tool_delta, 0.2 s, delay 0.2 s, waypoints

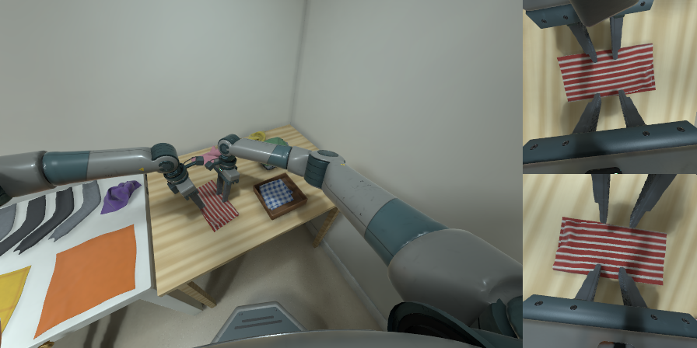R -177 643 467, -24 95 -19, -63 0 78, 40. L -255 597 405, 11 99 9, 63 0 -78, 40. Base. Camera 659, 0 73 68, 100 0 0

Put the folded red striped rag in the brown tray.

R500500503500500500494 L500500500 B500500500
